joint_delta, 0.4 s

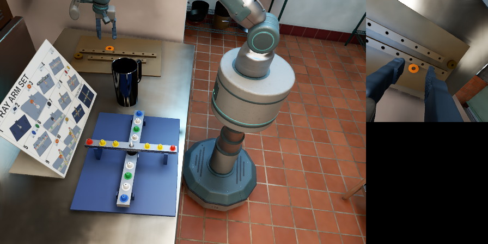R joints 3 50 71 -2 50 67, 746 -49 1030, 14 -4 -99, 93 35 12, 50. Torso joints 280. Base. Camera 262 1022 1777, 3 -65 -76, -98 -15 10

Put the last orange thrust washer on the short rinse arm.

R545579433477496566500 B500500500
